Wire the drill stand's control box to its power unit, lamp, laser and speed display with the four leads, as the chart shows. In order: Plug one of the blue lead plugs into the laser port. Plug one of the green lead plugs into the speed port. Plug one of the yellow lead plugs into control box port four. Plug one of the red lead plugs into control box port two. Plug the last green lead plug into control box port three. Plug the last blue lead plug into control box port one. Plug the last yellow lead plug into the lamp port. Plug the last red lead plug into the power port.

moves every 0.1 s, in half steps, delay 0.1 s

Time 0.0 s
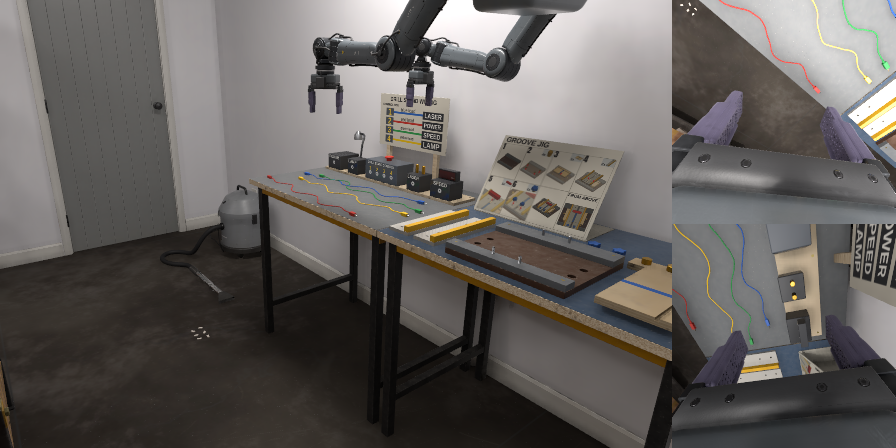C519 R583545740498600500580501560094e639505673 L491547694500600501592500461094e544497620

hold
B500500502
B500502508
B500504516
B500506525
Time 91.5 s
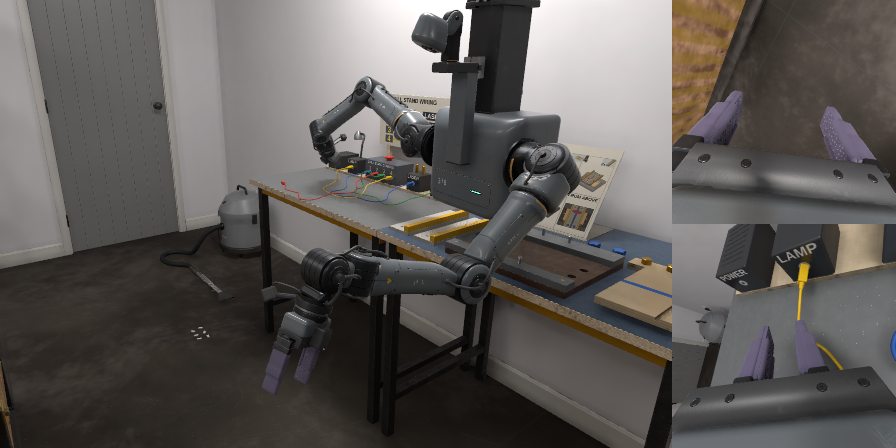C519 R495614795516559579580540455028e532528704 L479640432468591473545540580094e572615491

R429496457486468488500
R427498459486468488500
R427500459488468487500
R427500459488470487500e481494487
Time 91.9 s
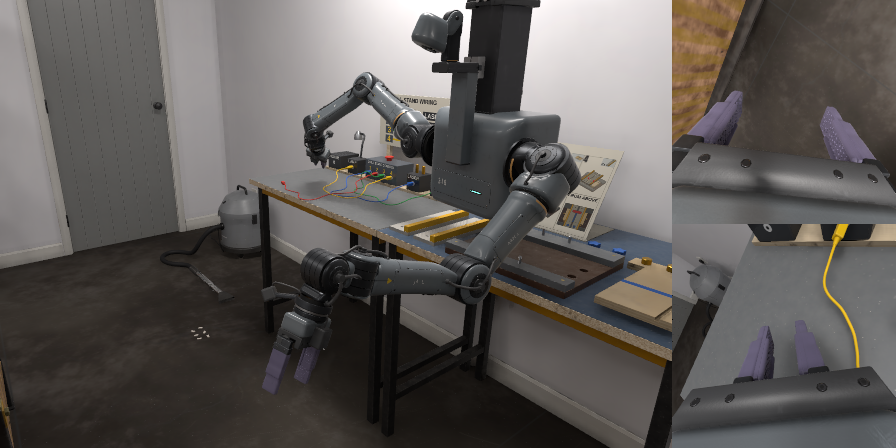C519 R479613785503566575592527473028e530526701 L479640432468591473545540580094e572615491

R428502461486470488500e480498487
R428504463486468488500
R431506464486468488500
R436506467486468488500
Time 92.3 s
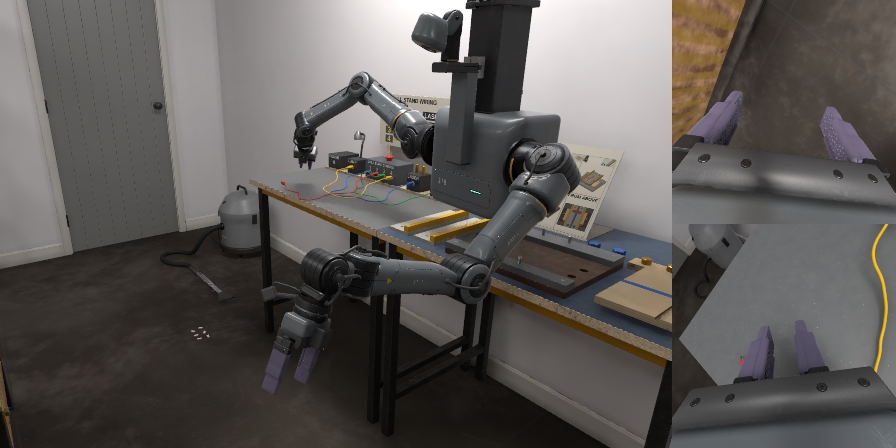C519 R464614777493573568599515494028e526526699 L479640432468591473545540580094e572615491

R439508470486468488500
R442508474486468488500
R447510476486468488500
R454510480486468488500
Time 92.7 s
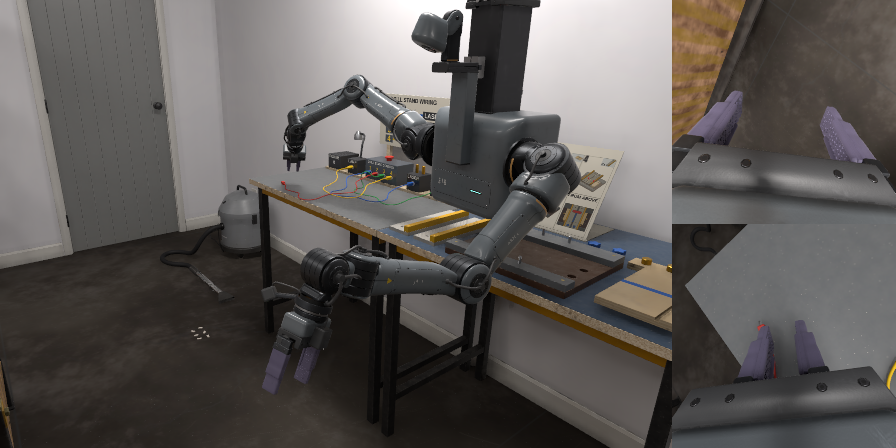C519 R451616771486581557598505517028e521529697 L479640432468591473545540580094e572615491

R460510485488470487500
R469510488488474489500
R483508493492484494500
hold
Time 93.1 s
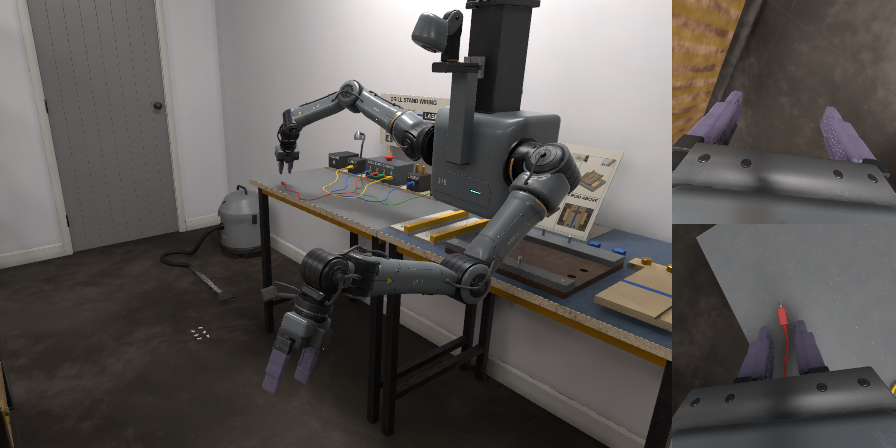C519 R444618768483587547594500535028e517533696 L479640432468591473545540580094e572615491

hold
hold
R495516512
R490534522
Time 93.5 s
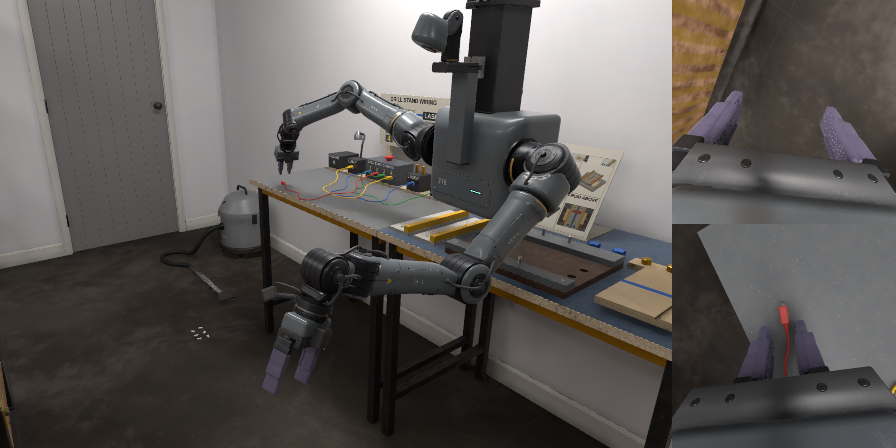C519 R444619769483587546594500535028e516534696 L479640432468591473545540580094e572615491

R491546526
R492548523
R495542518502500501500
R497530511
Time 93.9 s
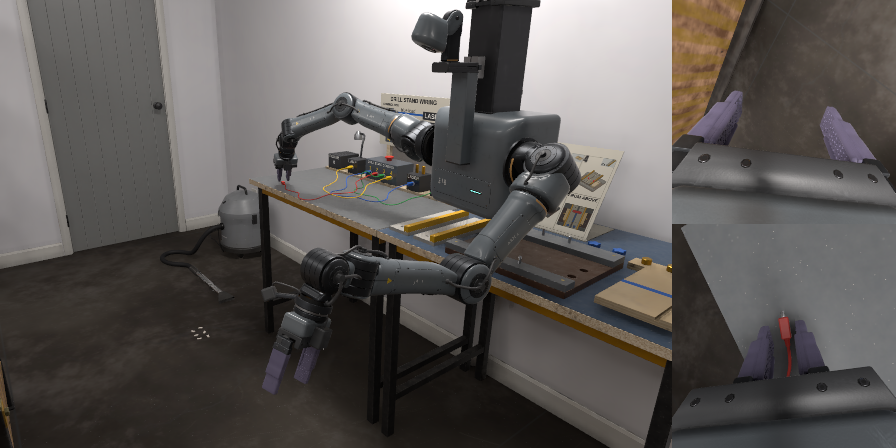C519 R442629774483587547594500535028e512545696 L479640432468591473545540580094e572615491

R497514505
hold
R500500500
hold
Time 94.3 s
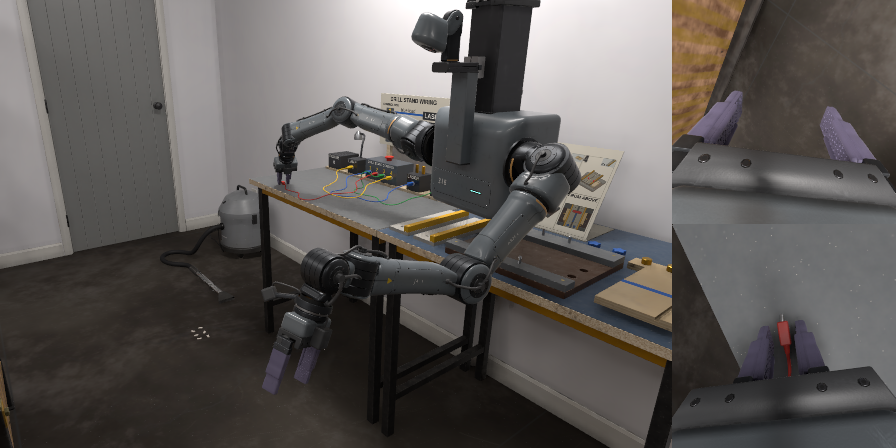C519 R442631774482586547594500535028e512546697 L479640432468591473545540580094e572615491

hold
R500500500500500500472
hold
hold
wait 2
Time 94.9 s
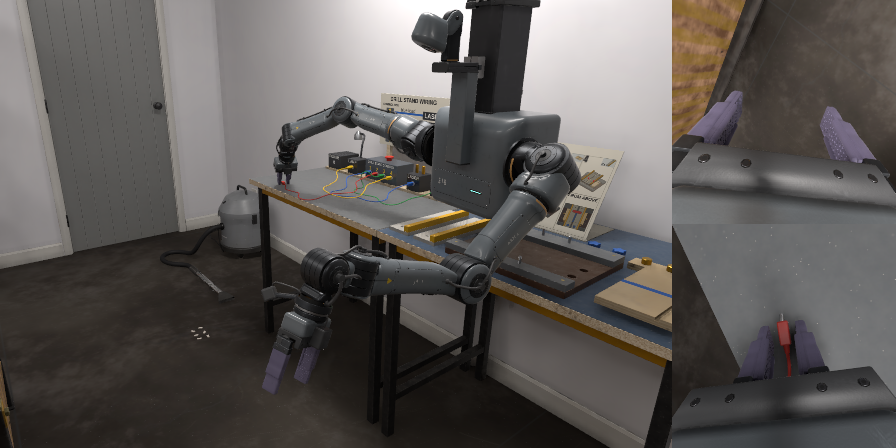C519 R442631774482586547594500535019e512546697 L479640432468591473545540580094e572615491

hold
R501498502
R503490503502506506500
R505482509504514513500
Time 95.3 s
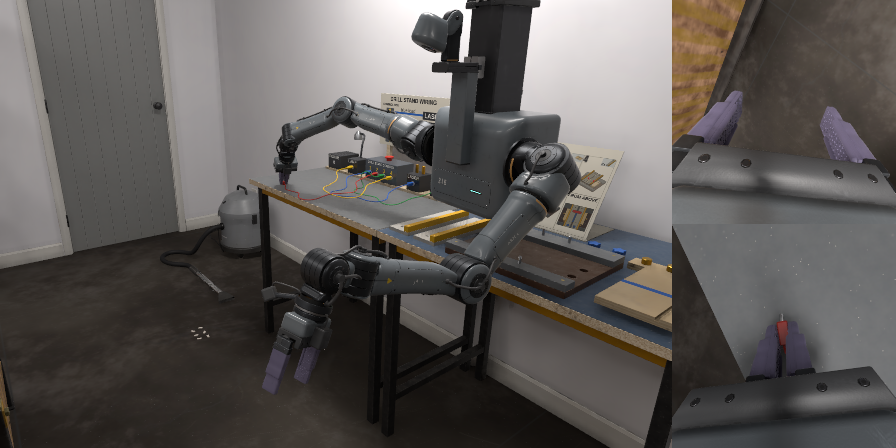C519 R442630775482586548594501534012e513546697 L479640432468591473545540580094e572615491

R509480516506520519500
R516480525507524523500
R521482529507526525500
R525484534507526525500
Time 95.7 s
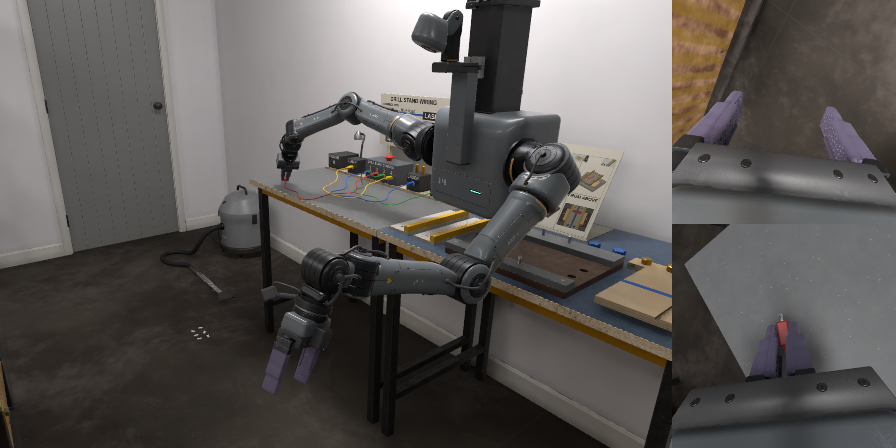C519 R445626779477581555597514519012e520542702 L479640432468591473545540580094e572615491

R529486541507524525500
R533488547507524525500
R536490550507524525500
R539490553507524525500
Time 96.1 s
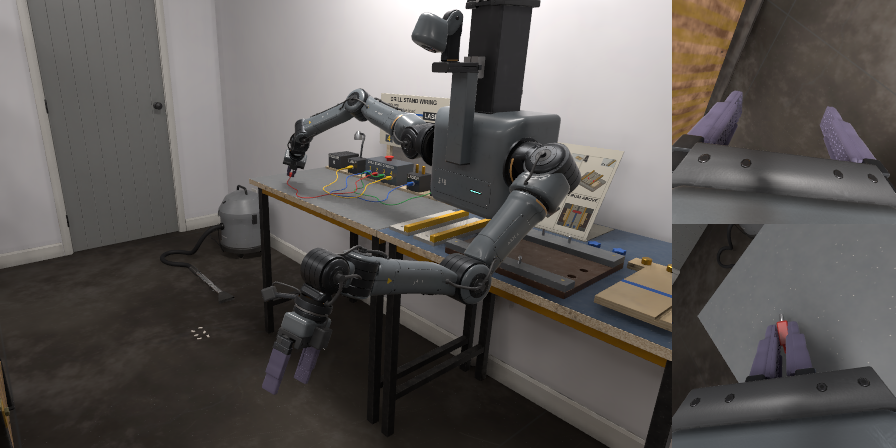C519 R451623788474573564595533502012e526540705 L479640432468591473545540580094e572615491

R540490557507526525500
R542492558507526525500
R542494558507524525500
R545496560507524523500
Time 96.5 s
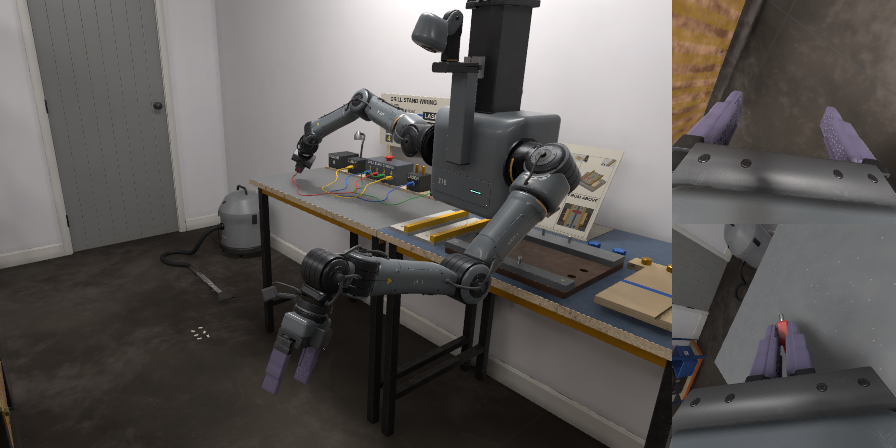C519 R460621801474564572585550486012e530541708 L479640432468591473545540580094e572615491

R546496562507524523500
R546496562509526524500
R545498560509526524500
R544498556507524525500
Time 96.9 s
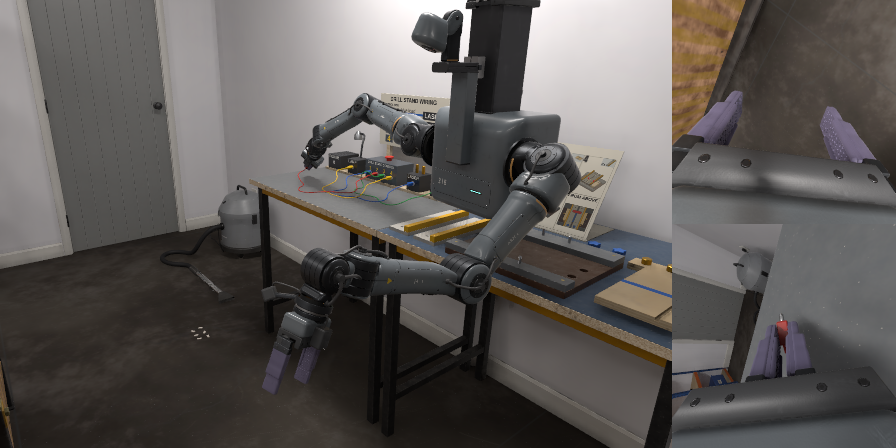C519 R471621815478555580571566475012e531547710 L479640432468591473545540580094e572615491

R543498554507524525500
R543500554507526525500
R540502549507526525500
R538502543507524523500
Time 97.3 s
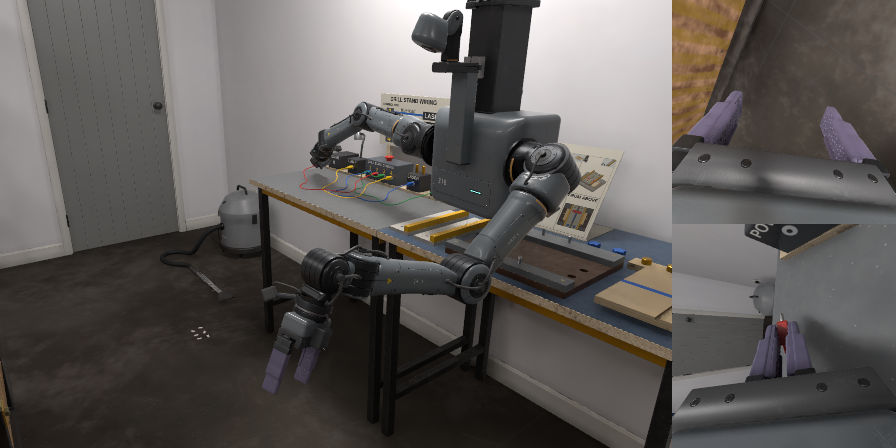C519 R480621827484547587551580467012e530556711 L479640432468591473545540580094e572615491

R535502540507524523500
R531502535509524522500
R527504527507518515500
R523504522502508508500
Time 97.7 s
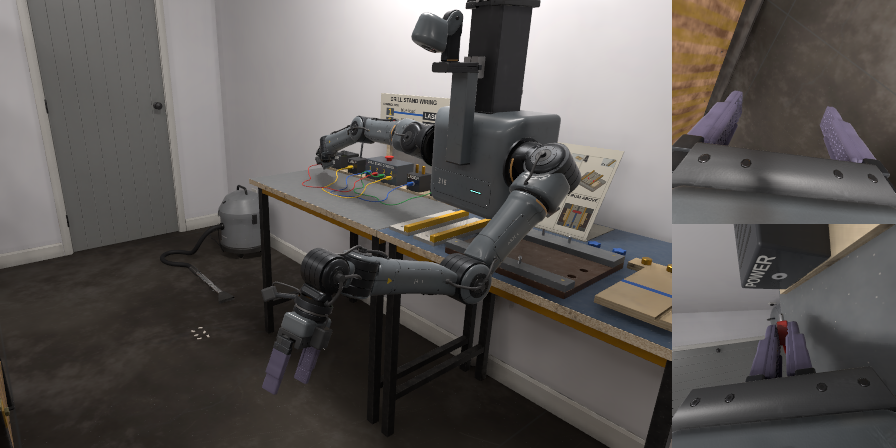C519 R487621835492540591530588464012e527569709 L479640432468591473545540580094e572615491

R514502512
R506500505
hold
hold
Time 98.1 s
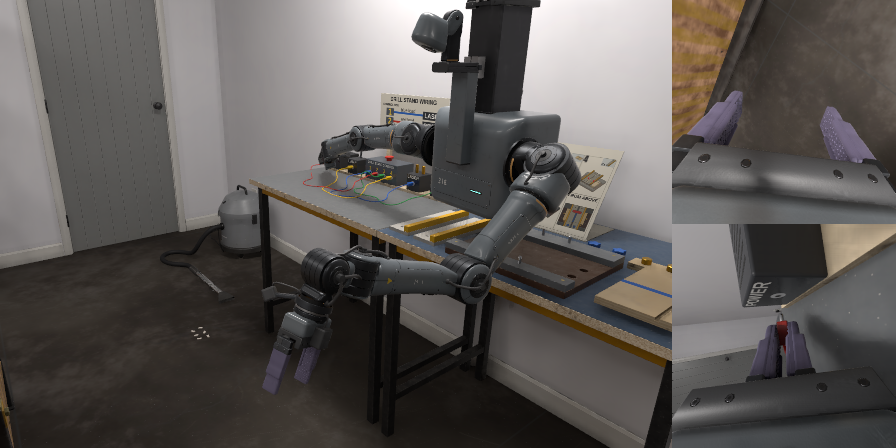C519 R490622837493539592528589464012e528571709 L479640432468591473545540580094e572615491

R507500504500502500500
R515500508
R517500509
R516500510
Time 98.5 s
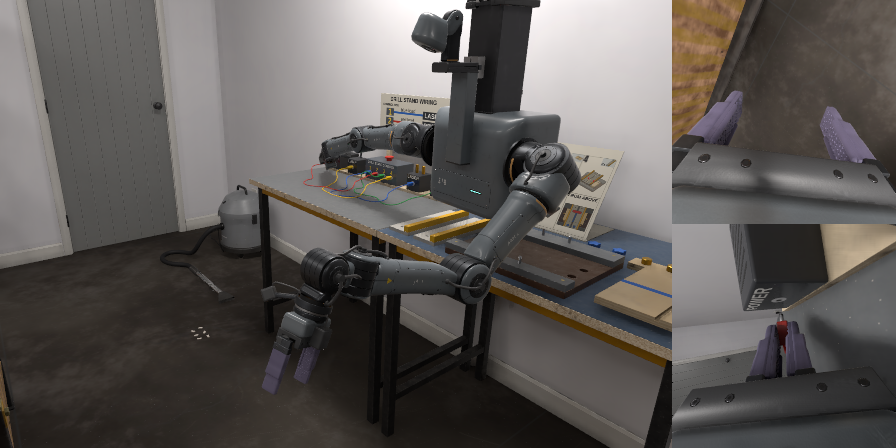C519 R492622838494539592527589464012e528572710 L479640432468591473545540580094e572615491

R514500511
R513500509
R515500508
R517498507
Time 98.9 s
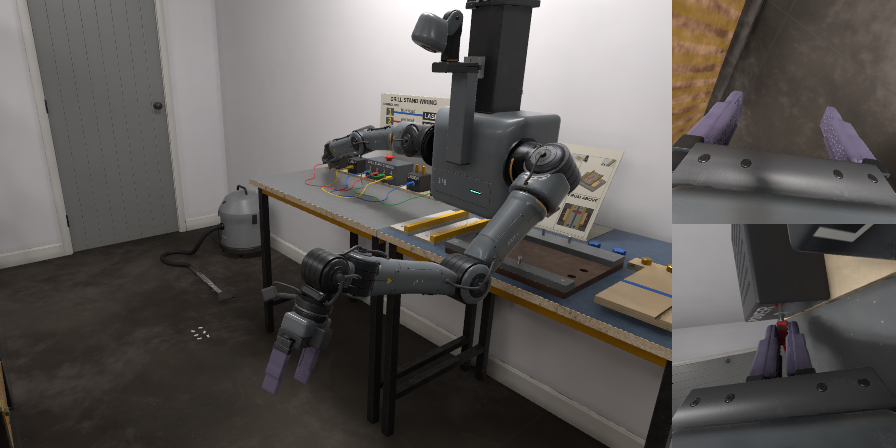C519 R494622840493539592527589464012e529573710 L479640432468591473544540580094e572615491

R519498509
R524498510
R521498508
R516498506
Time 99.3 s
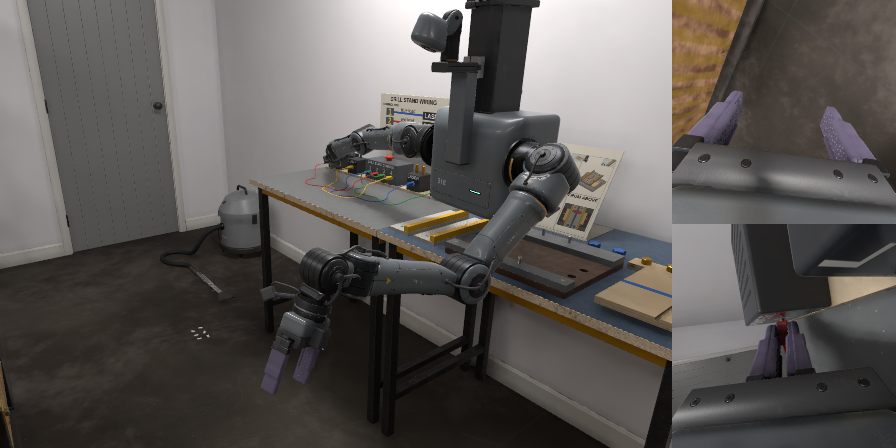C519 R496622841491540591527589464012e530573710 L479640431468591473544540580094e572615491

R504498501
R497500497
R497500497
hold
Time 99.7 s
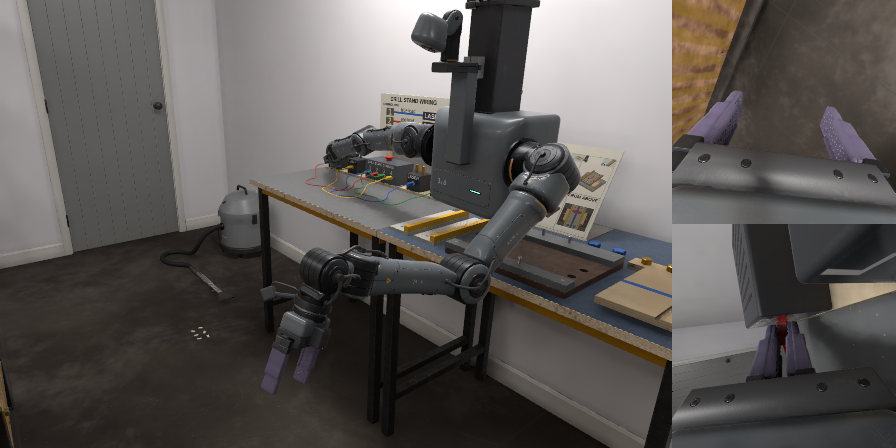C519 R496622842493539592527589464012e530575710 L479640432468591473545540580094e571615491

hold
R499500498500502500528
hold
hold
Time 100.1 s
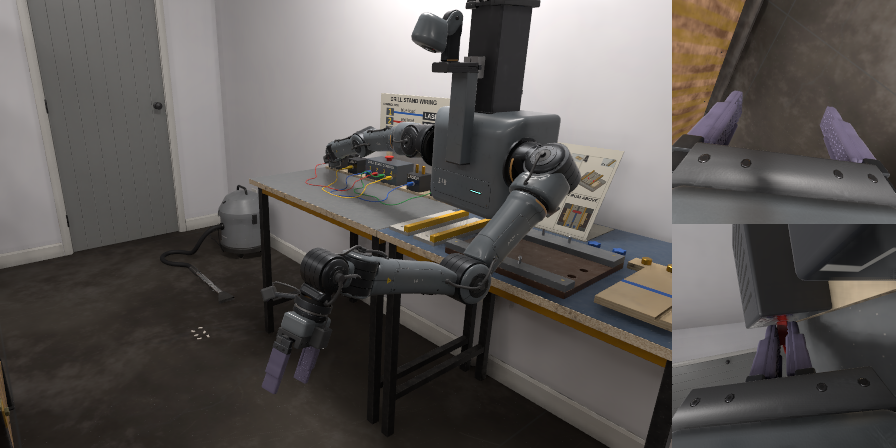C519 R496622842494539592527589463012e530576710 L479641432468591473545540580094e572615491

R499500496
hold
hold
R500496500
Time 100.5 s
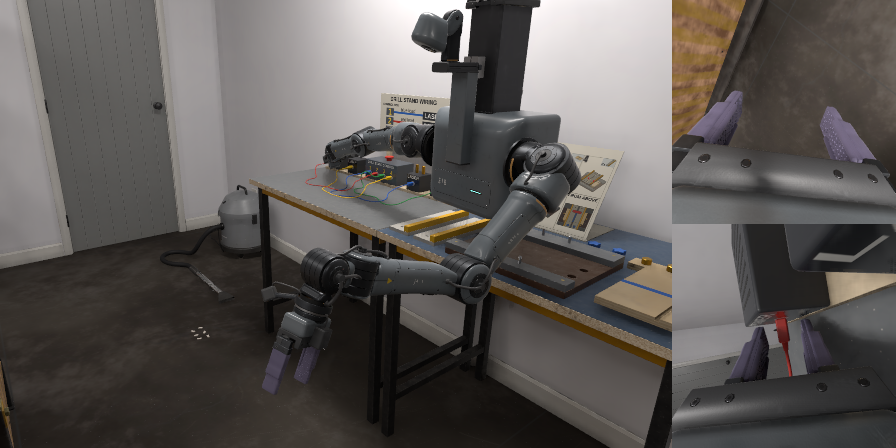C519 R495622841494539592527589463040e530575710 L479640432468591473544540580094e572615491

R498490486499498498500
R495482468501496496500
R486472452500490487500
R478468440500482479500
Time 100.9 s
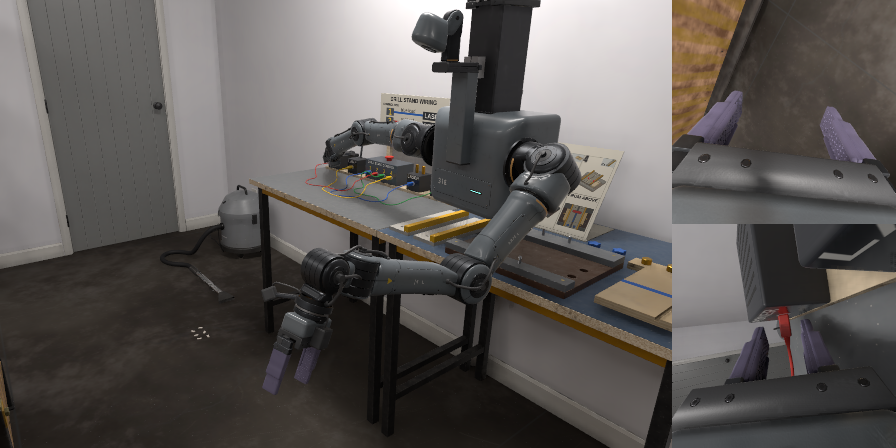C519 R495619836493539592530589465040e531556711 L479640432468591473545540580094e572615491

R469466432501478475500
R462470430500476473500
R456472430500476473500
R453472433501476475500e491440476
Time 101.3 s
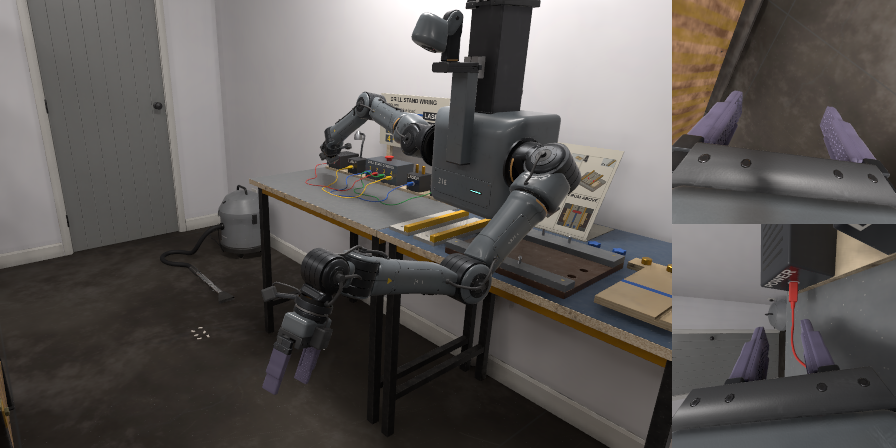C519 R488611821485540590552581472040e534536709 L479640432468591473545540580094e572615491

R450476438501476475500e488450474
R447480443500476473500
R445484450500478473500
R447486455501478475500
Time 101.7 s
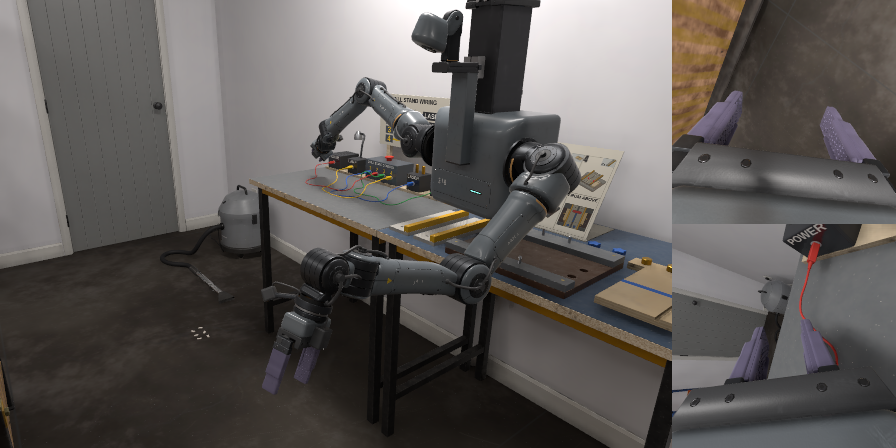C519 R476606808477543587571569484040e532527703 L479640432468591473545540580094e572615491

R450490465501478477500
R457492475502482479500
R475498487500490487500
hold
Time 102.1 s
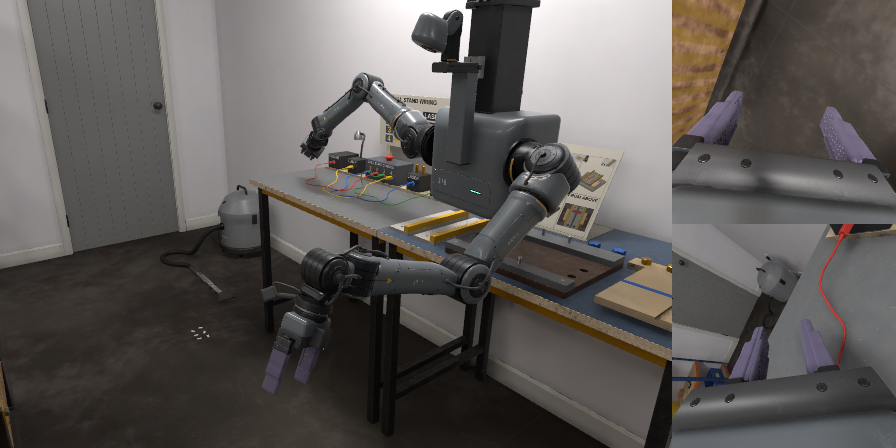C519 R466604800473547584583555496040e529525701 L479640432468591473545540580094e572615491

hold
hold
hold
R522502489497508497488
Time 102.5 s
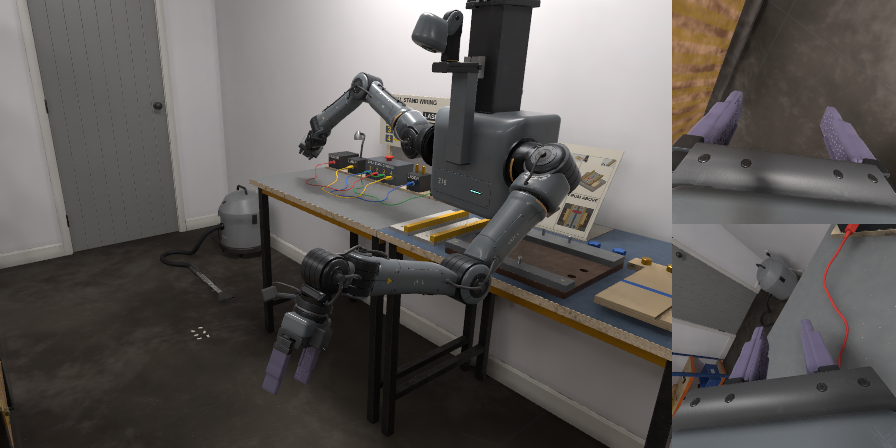C519 R466604800473547584583555496040e529525701 L479640432468591473545540580094e572615491

R545504476494516495500
R568504461494522493500
R586506451493528492500
R597504446493530492500e513460480
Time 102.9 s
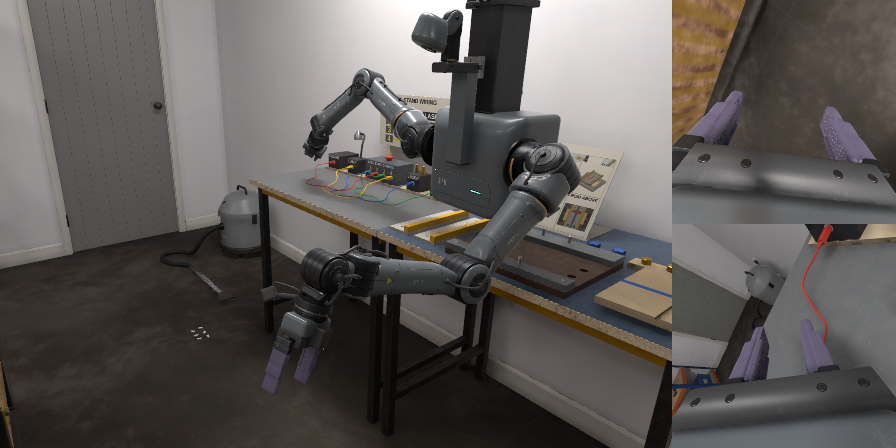C519 R477605794485551585584552484029e532519698 L479640432468591473545540580094e572615491

R600504443491528490500e514460477
R601504441491528490500
R603504440493528492500
R604504442493528492500
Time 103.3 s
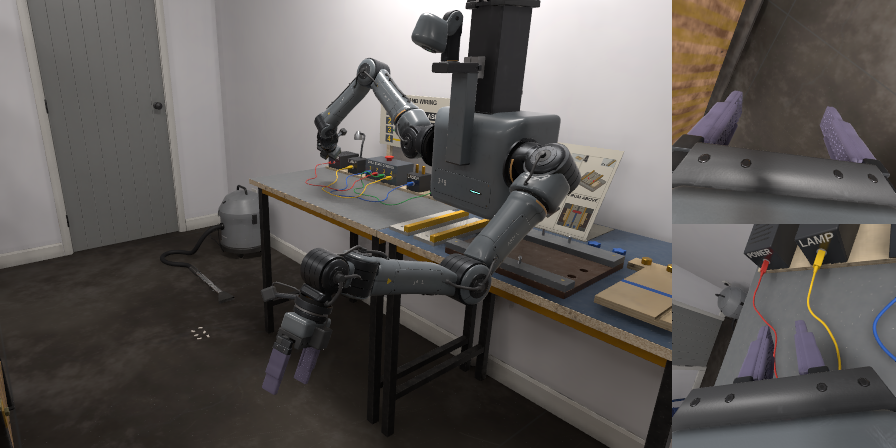C519 R499606781506556583582545464028e536511694 L479640432468591473545540580094e572615491

R604506444491530490500
R604506444491530490500
R604508444491532490500
R602510449491534490500
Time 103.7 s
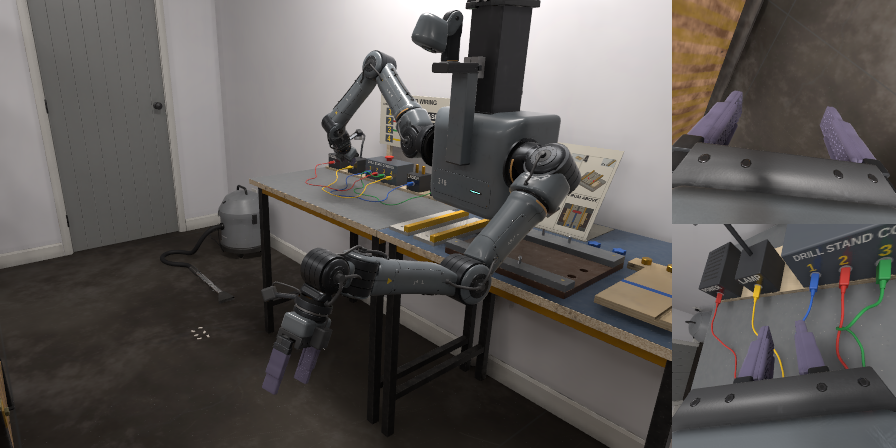C519 R522607769527559576574537444028e540506692 L479640432468591473545540580094e572615491

R593512455491534490500
R578512468493532490500
R561514482493528490500
R545524503494516495500
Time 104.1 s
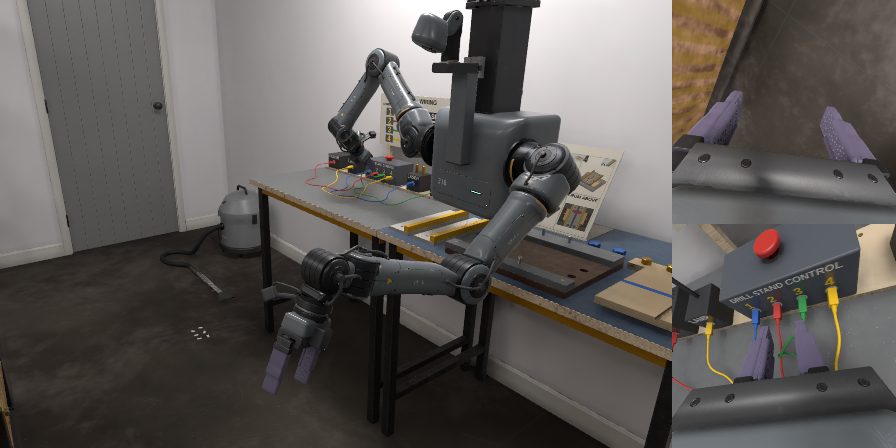C519 R541609761548561563561528426028e541507693 L479640432468591473545540580094e572615491

R531534520498506499500
R526534526
R521532523
R516526520
